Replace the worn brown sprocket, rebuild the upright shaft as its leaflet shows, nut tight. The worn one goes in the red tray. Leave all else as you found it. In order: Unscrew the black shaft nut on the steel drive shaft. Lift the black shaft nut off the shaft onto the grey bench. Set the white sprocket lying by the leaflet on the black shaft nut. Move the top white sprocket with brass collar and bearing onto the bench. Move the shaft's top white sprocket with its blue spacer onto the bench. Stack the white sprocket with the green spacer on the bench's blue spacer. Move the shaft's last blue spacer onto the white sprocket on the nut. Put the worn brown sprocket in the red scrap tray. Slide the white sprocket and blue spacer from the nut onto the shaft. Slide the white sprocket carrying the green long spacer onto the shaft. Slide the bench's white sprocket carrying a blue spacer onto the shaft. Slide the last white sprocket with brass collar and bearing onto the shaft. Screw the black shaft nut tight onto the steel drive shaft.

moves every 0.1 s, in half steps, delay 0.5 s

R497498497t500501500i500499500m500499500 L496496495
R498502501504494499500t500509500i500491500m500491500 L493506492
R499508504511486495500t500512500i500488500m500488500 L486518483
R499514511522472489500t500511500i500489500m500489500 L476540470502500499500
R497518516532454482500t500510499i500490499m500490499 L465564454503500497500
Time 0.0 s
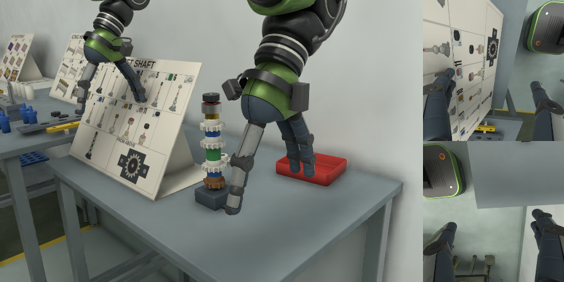C518 R520554358500600500572500569126t500425646i512574647m488574647e474468312 L447543448500600500428500431126t500575645i512426647m488426647e403456401

R486512515537434478500t500511500i500489500m500489500 L453584435506502494500
R473500513537418476500t500511500i500489500m500489500 L445600417510504491500
R455482504532408475500t500512500i500488500m500488500 L445594406514506485500
R439468492524404476500t500511500i500489500m500489500 L453576402520508477500
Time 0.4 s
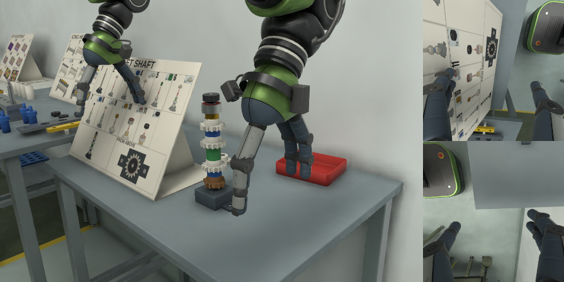C518 R520555358501600503569497572112t500434646i512564647m488564647e474469312 L446545447500600500428500431126t500575645i512426647m488426647e403457401

R424452478514402477500t500511500i500489500m500489500 L462540405526508471500
R411440465505400477500t500511500i500488500m500488500 L473502412531508465500
R403428451496402480500t500512500i500488500m500488500 L478462423532508463500
R400422441490402482500t500512500i500488500m500488500 L479428431534508460500
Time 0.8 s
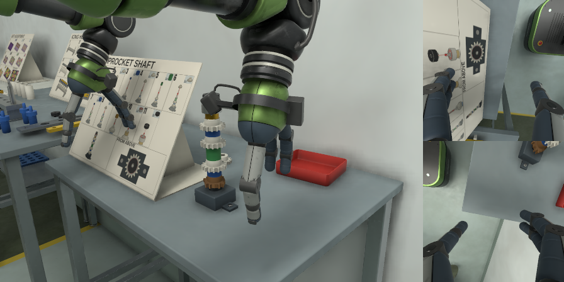C518 R518557362507597525537475589088t500447646i512552647m488552647e463479304 L440559437503600504427505432126t500575645i512426647m488426647e395471390

R399416433484406484500t500504499i500497499m500497499 L472398437533506458500
R401412426480410483500t500515497i500489498m500489498 L461378443533504458500
R404406421474414483500t500504499i500497499m500497499 L444366448530500461500
R409404417472416484500t500514497i500489498m500489498 L428366451525496467500
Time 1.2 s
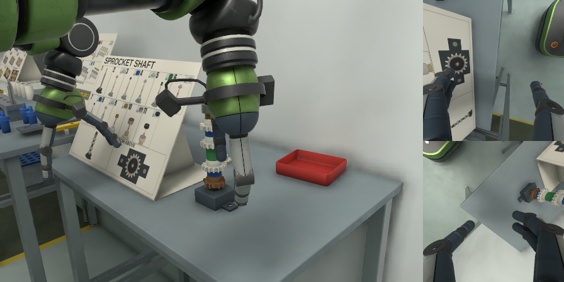C518 R506549359502594535482466592062t500460646i512539647m488539647e448489290 L435566422519597518427526437126t500575645i512426647m488426647e376487369

R418406419470420484500t500498501i500501501m500501501 L415378455521492474500
R430410423470426484500t500496501 L410396461515488481500
R444424436475438487500t500493502 L418420467511488488500
R461440449480452490500 L433444475506490492500
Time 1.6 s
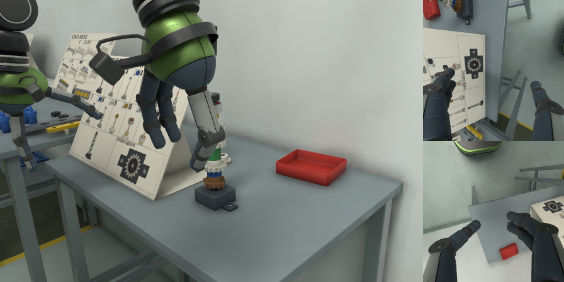C518 R490536348495596526435477572039t500472644i512529646m488529646e435493277 L430550412541585534434553447126t500575645i512426647m488426647e355493350

R475460468486470494500 L455466485
R488480483491484497500 L476482491501496497500
R496492493
hold
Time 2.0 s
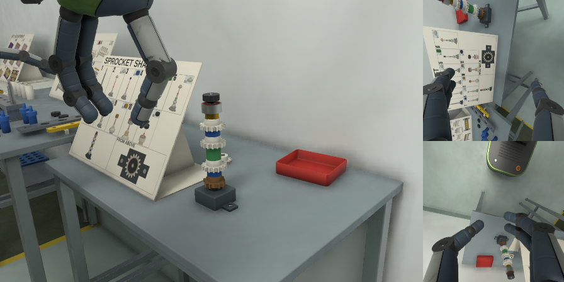C518 R477521334497600508408494539036t500473645i512527646m488527646e427494265 L417530405550574545444567451126t500575645i512426647m488426647e337492334

hold
hold
hold
hold
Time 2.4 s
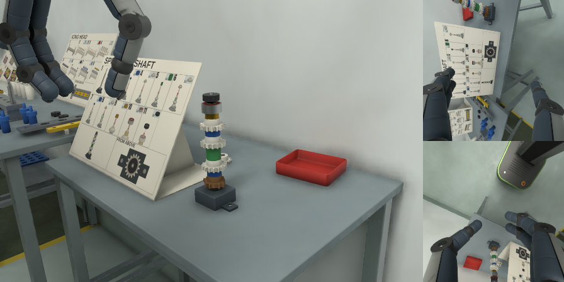C518 R473514329500600500403500523040t500471645i512528647m488528647e425493260 L410525403550572548448569450126t500575645i512426647m488426647e331489326

R497498499 L497498499
hold
R497498499
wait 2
B501500500
B506500503
B514501508
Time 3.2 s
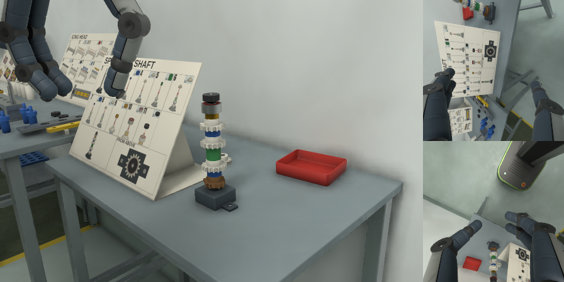C518 R473514329500600500403500522040t500471645i512528647m488528647e425493260 L410524403550572548448569450126t500575645i512426647m488426647e330489326

B524502513
B533502517
B542502521
B548503524
B553504527
B557505529
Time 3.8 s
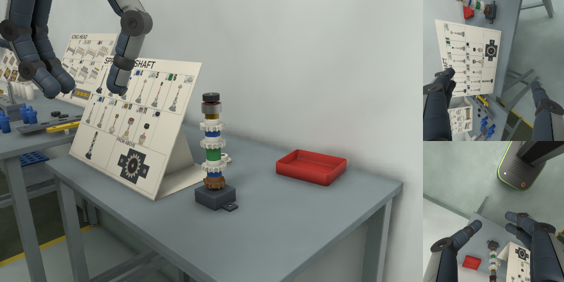C518 R474514331500600500402500521040t500471645i512528647m488528647e428493263 L410524404550572549449570450126t500575645i512426647m488426647e332489328

B559505530
B558505530
B557504530
B555504528
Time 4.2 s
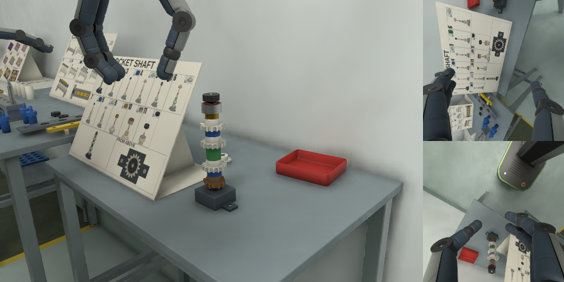C518 R484514351500600500401500515040t500471645i512528647m488528647e441493279 L415524420547572552452570447126t500575645i512426647m488426647e341489338

B551504526
B544503523
B537502519
L496498493 B529502514
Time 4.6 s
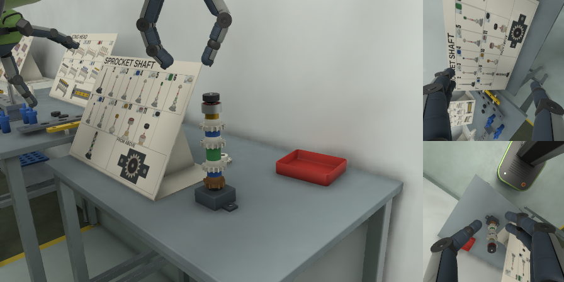C518 R495514380500600500400500506040t500471645i512528647m488528647e458493305 L420524443542572555457569442126t500575645i512426647m488426647e354489354

B519501510
B509500505
hold
hold
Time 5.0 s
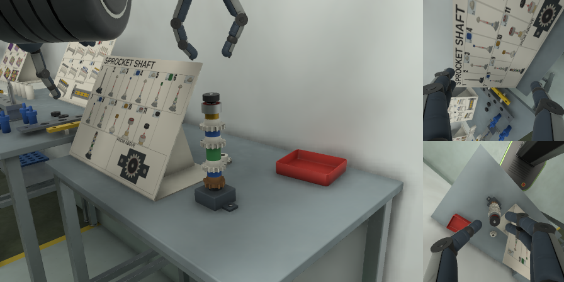C518 R502514407500600500400500498040t500471645i512528647m488528647e472493328 L423525463537572558462569439126t500575645i512426647m488426647e364489369

hold
hold
hold
R500510500500506500500
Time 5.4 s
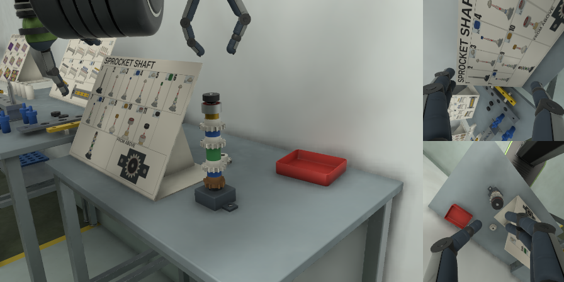C518 R504514418500600500400500495040t500471645i512528647m488528647e477493337 L424525471535572560464569438126t500575645i512426647m488426647e367489375

R496520495500512500500
R493536490500522500500 L499498496
R490550488500530500500
R490562487500536500500
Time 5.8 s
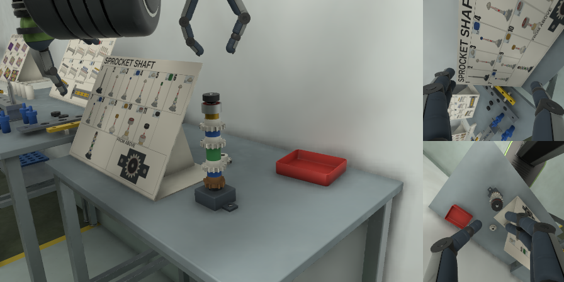C518 R504514416500600500400500495040t500471645i512528647m488528647e477493338 L423524470535572560464570438126t500575645i512426647m488426647e367489375

R490568488500540500500
R491568490500538500500
R494562494500536500500
R496550495500528500500
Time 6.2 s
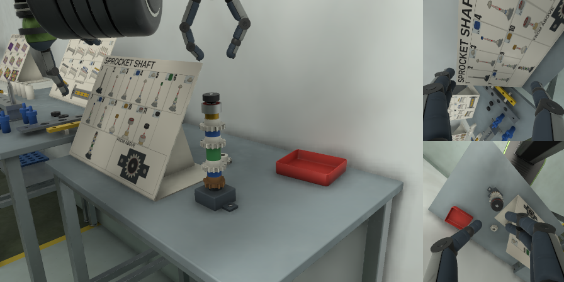C518 R504517416500600500400500501040t500471645i512528647m488528647e477493337 L424525471535572560464569438126t500575645i512426647m488426647e368489375

R497536497500522500500
R499522496
R499510498
hold
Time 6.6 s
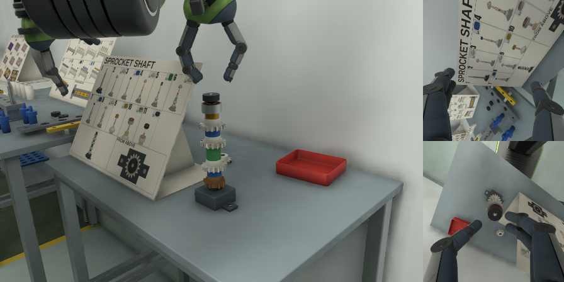C518 R502527415500600500402500522040t500471645i512528647m488528647e477493336 L423525471535572560464569438126t500575645i512426647m488426647e367489375

hold
hold
R497498497t500508500i500492500m500492500
R496498495502500499500t500512500i500488500m500488500
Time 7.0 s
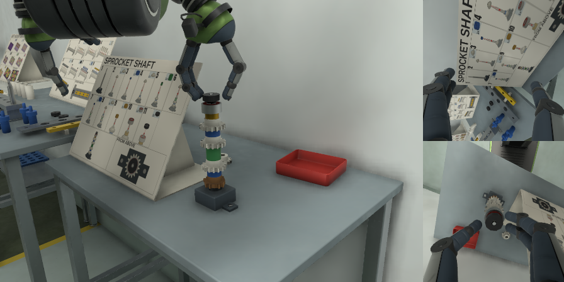C518 R502534414500600500406500535040t500471645i512528647m488528647e477493336 L424525471535572560464569438126t500575645i512426647m488426647e367489375

Rt500512500i500488500m500488500
Rt500504499i500497499m500497499
Rt500513494i500492496m500490496
Rt500523488i500484493m500482492
Rt500527486i500480492m500478491
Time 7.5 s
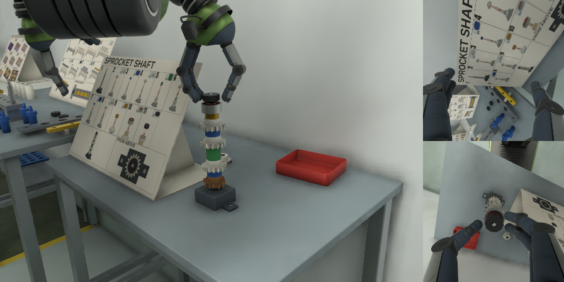C518 R502535414500600500406500535034t500474645i512525647m488525647e477493336 L424525471535572560464569438126t500575645i512426647m488426647e367489375

R497498499500498500500
R497498499500484500500t500527487i500480492m500477491
R497496499500466500500
R496496499500440500500
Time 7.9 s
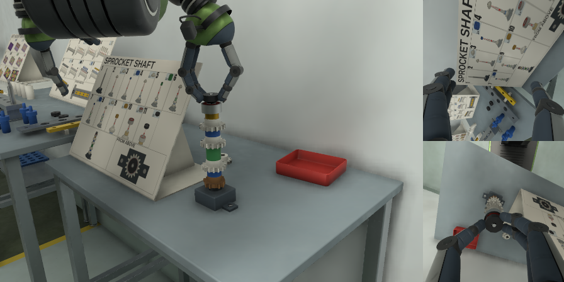C518 R502535414500600500406500535022t500480645i512518646m488520646e477493335 L424525471535572560464569438126t500575645i512426647m488426647e367489375

R496498499500418500500
R496498499499404498500
R496496499501398497500
R496496499501396497500
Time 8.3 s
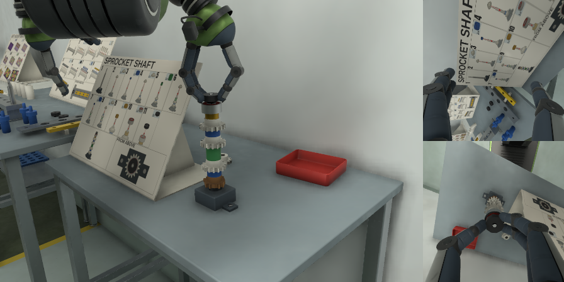C518 R502535414500600500405500532020t500481644i512518645m488520646e477493335 L424525471535572560464569438126t500575645i512426647m488426647e367489375

R496496499502394499500
R496496499502394499500
R496496499502398499500
R496496499502412499500
